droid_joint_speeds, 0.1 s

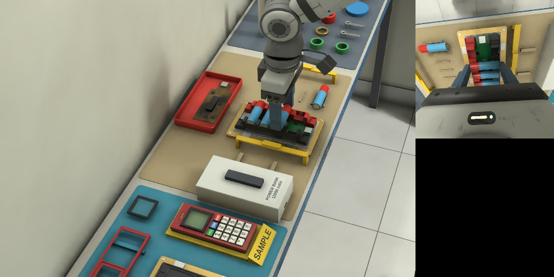R joints -4 28 97 0 55 9, 601 40 52, -1 0 -100, 10 100 0, 64. Torso joints 353. Camera 387 948 896, 28 -66 -70, -95 -32 -7

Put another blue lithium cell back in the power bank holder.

[0.00, 0.00, 0.03, 0.00, -0.04, 0.00, 0.51, 0.000]
